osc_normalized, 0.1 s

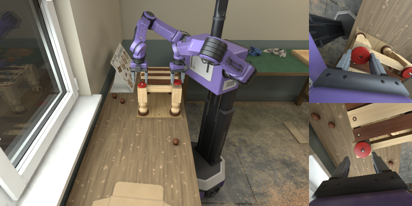R 448 -173 280, 0 0 -100, -83 56 0, 66. L 243 -67 269, 0 0 -100, 96 -27 0, 53. Base. Camera 893 802 897, -39 -70 -60, -87 49 0

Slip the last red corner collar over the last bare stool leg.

[0.000, 0.000, 0.000, 0.000, 0.000, 0.000, -0.41, -0.006, 0.000, -0.012, 0.013, 0.000, 0.000, 0.15, 0.000, 0.000, 0.000]
